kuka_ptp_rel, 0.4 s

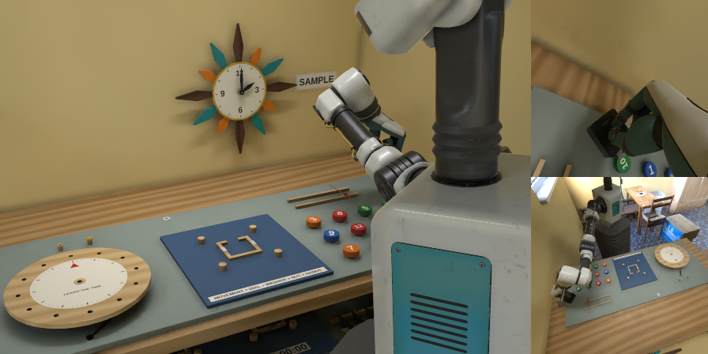R joints 59 47 52 -11 -114 85, 393 -706 108, 0 1 -100, -65 -76 -1, 0, tips 15 37 124, 16 55 126, 6 44 66, -10 42 59, -21 41 53. Torso joints 260. Base. Camera -100 561 590, 52 -77 -37, -83 -56 0

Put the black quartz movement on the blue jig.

PTP_REL {A1 1.32, A2 -1.60, A3 -4.01, A4 -2.99, A5 1.79, A6 -0.48}
SET_thumb({thumb_x 1.0, thumb_y 0.6, thumb_z -0.6})
SET_little({little_x -0.3, little_y -0.1, little_z 1.0})
SET_torso({t1 38.7})
